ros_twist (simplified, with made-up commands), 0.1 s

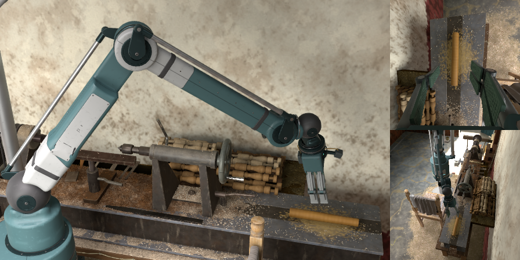R 1037 -31 174, 29 11 -95, -45 -86 -24, 90. Camera 246 -1465 1274, 19 86 -48, 97 -23 -1

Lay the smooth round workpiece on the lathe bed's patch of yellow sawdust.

finished: true
